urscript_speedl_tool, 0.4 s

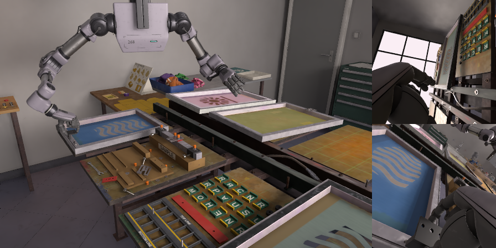R -575 568 1346, 11 99 4, 90 -11 41, 23, tips 16 19 124, 23 71 126, 5 45 63, -12 43 56, -28 40 51. L 252 386 1407, 62 74 -28, 13 26 96, 96, tips 15 12 123, 26 -105 124, 5 -106 125, -16 -106 122, -40 -102 103. Base. Camera 668, 0 36 93, 100 0 0

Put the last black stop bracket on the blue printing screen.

speedl(in_tool([0.001, 0.001, 0.004, 0.00, 0.00, 0.00]), a=5) # right
rq_move(233) # right
set_thumb([-0.004, 0.002, 0.002]) # right
set_index([0.000, 0.000, 0.000]) # right
set_middle([0.000, 0.000, 0.000]) # right
set_ring([0.000, 0.000, 0.000]) # right
set_little([0.000, 0.000, 0.000]) # right
speedl(in_tool([0.000, 0.000, 0.000, 0.00, 0.00, 0.00]), a=5) # left
rq_move(0) # left
set_thumb([0.000, 0.000, 0.000]) # left
set_index([0.000, 0.000, 0.000]) # left
set_middle([0.000, 0.000, 0.000]) # left
set_ring([0.000, 0.000, 0.000]) # left
set_little([0.000, 0.000, 0.000]) # left
set_base([0.000, 0.000, 0.000])
